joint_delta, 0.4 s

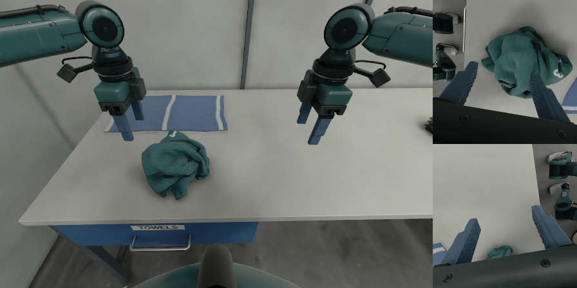R joints 108 46 -98 97 104 -94 -38, 471 -217 1061, -1 0 -100, -100 1 1, 70. L joints 109 42 -98 95 103 -94 -38, 482 200 1064, 1 3 -100, 100 -2 1, 70. Torso joints 401. Base. Head 0 42. Camera 113 0 1335, 74 0 -67, 0 -100 0

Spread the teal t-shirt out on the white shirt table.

R500500500500500500500500 B494533499 E500500
